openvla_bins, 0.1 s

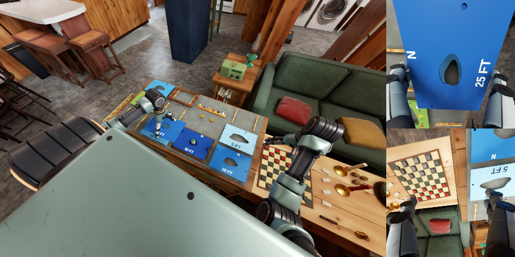R 428 100 621, 8 41 91, -85 -45 28, 126, tips 0 -75 146, 12 74 147, -12 74 147. L -170 -16 783, 0 52 85, -45 76 -47, 126, tips 0 83 141, 12 -82 142, -12 -82 142. Base. Head 32 58. Camera 757, 0 -53 -85

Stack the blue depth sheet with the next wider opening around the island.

128 128 128 128 128 128 255 128 128 128 128 128 128 128 128 128 146 135 123 128 128 128 255 128 128 128 128 128 128 128 128 128 128 128 128 128 128
